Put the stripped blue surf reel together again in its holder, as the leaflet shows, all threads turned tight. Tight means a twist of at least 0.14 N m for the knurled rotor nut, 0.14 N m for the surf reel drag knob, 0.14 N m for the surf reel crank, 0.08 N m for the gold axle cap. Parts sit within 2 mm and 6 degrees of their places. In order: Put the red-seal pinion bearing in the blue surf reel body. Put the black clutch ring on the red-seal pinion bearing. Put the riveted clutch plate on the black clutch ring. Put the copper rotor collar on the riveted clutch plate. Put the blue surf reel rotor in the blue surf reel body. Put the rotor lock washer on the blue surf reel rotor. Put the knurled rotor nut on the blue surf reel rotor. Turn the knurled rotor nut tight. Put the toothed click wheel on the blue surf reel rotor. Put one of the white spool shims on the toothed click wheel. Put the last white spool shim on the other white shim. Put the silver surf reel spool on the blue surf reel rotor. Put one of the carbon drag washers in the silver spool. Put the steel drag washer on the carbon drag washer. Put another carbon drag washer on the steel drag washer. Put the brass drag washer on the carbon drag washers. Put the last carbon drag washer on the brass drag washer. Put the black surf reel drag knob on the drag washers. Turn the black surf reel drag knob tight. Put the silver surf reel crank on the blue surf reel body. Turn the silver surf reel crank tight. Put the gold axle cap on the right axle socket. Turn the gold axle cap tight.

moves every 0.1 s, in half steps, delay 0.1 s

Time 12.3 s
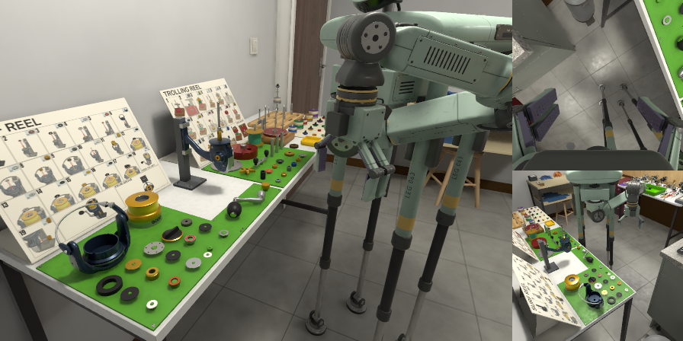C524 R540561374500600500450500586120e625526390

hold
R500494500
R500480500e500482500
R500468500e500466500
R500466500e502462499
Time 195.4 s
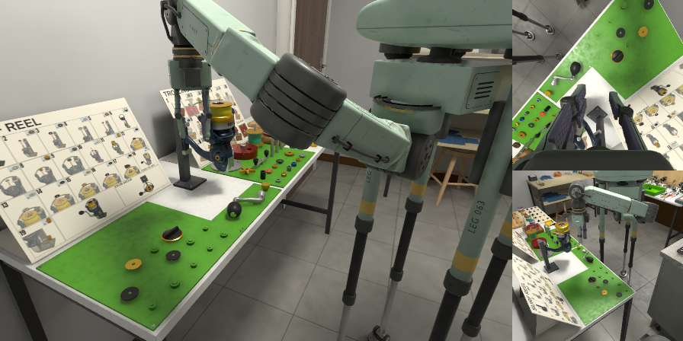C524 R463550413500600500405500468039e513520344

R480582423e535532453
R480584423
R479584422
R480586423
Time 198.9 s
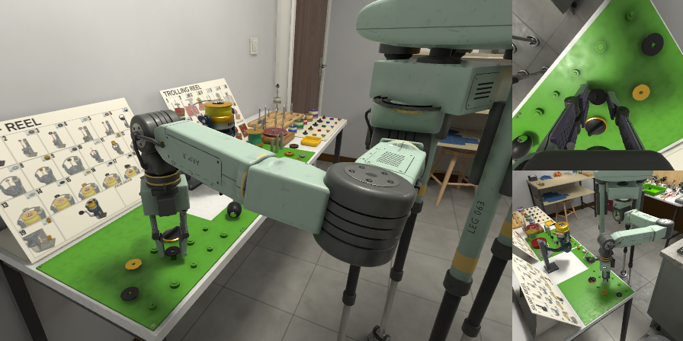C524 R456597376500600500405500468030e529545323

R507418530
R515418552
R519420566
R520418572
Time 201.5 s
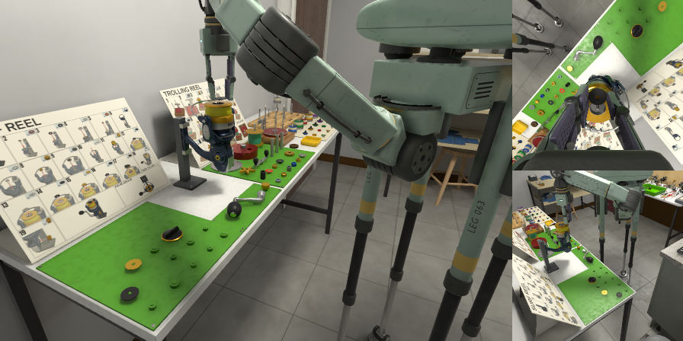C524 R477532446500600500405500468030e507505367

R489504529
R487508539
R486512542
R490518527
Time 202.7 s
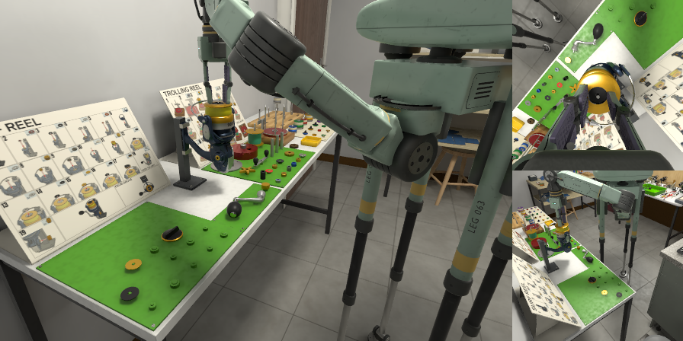C524 R474536454500600500405500468034e503506374

R500500500
R499490498
R497480493500500500504
R491478476
R481484454
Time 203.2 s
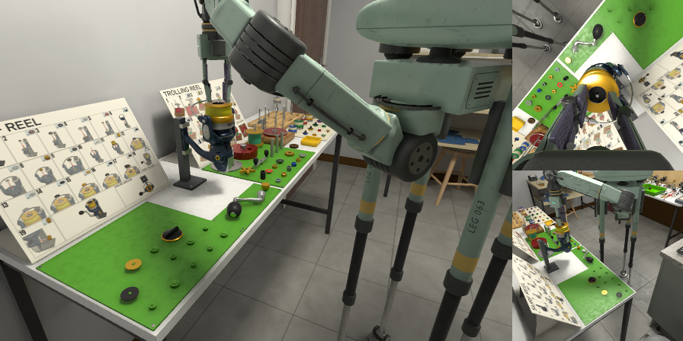C524 R473534454500600500405500468035e504505375

R468492427
R462502408
R458518400
R457534401
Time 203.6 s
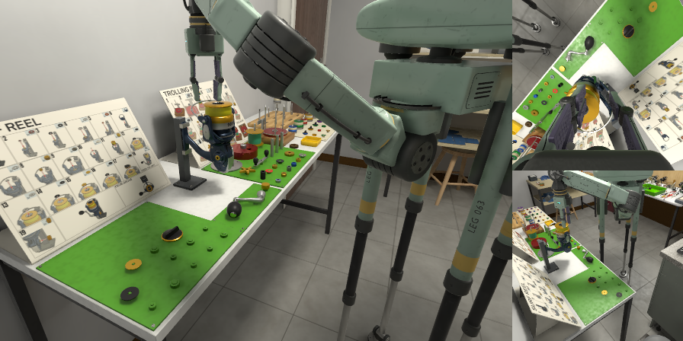C524 R467532439500600500405500468039e506507366

R460552408
R461566415
R462572418
R463572420
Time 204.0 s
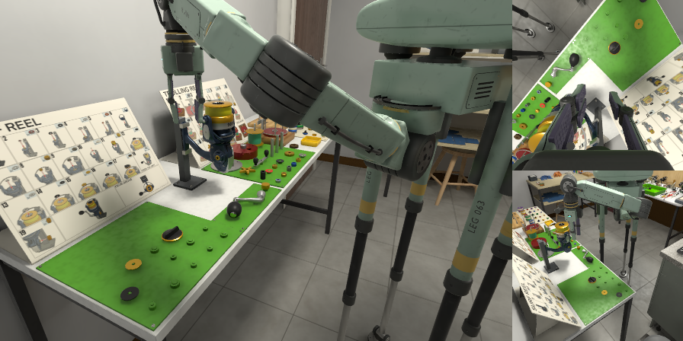C524 R458543419500600501405500468039e509515352

R463574420
R463574420
R463576420e522520466
R463574420e523514469
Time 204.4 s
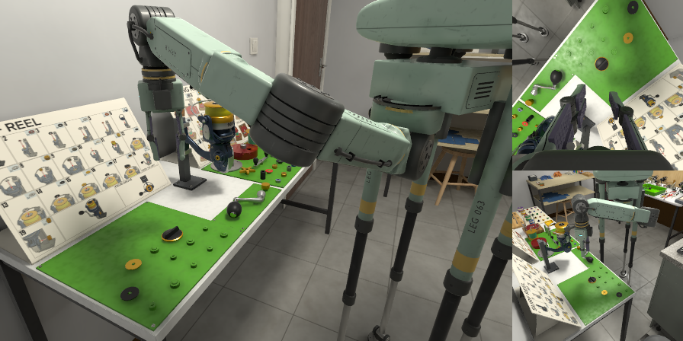C524 R450559402500600500405500468039e512525342

R463572420e515532471
R464572422e508544474
R464576422e508540479
R467576425e509538481
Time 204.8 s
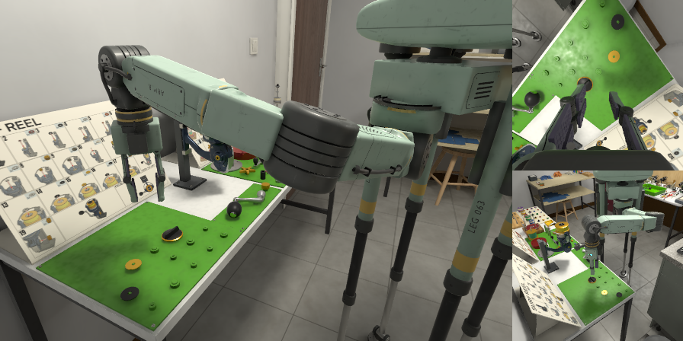C524 R442575385500600500405500468039e516531336

R481576434e509540481
R493572451
R500552471
R502528486
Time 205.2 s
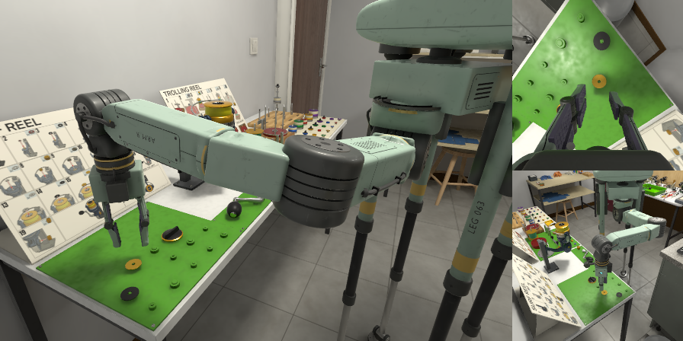C524 R437591371500600500405500468039e518540331

R502514495
R501508497
hold
R502500499
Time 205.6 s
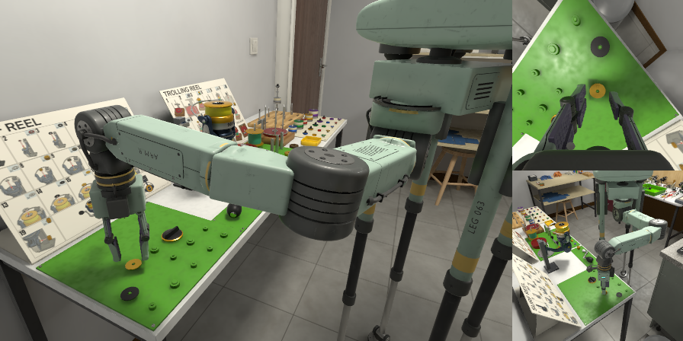C524 R438596369500600500405500468039e519542330

hold
R500500500
hold
hold
R500512500
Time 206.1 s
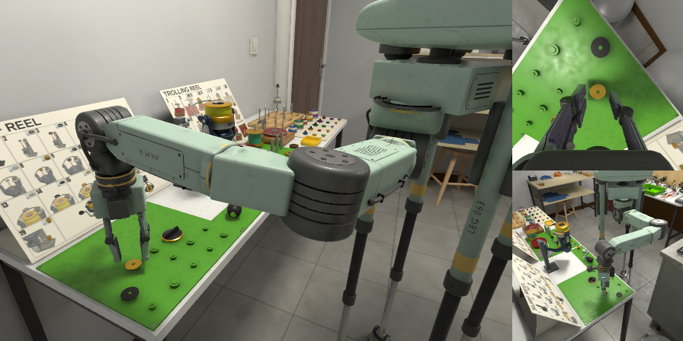C524 R438596369500600500405500468039e519542330

R499524498
R499528498
R500524500
R501512502
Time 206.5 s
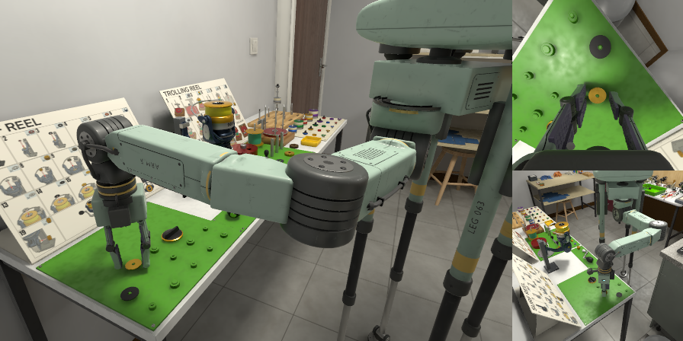C524 R438600369500600500405500468039e519544330

R500504500
hold
R500500500500500500486
hold
hold
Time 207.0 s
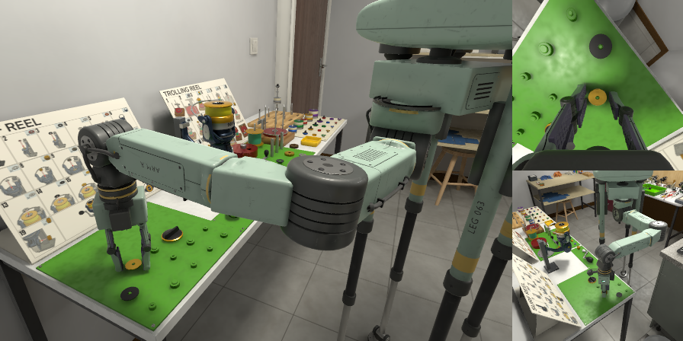C524 R438601369500600500405500468036e519545329

hold
hold
hold
R500500500500500500494
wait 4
R500486500
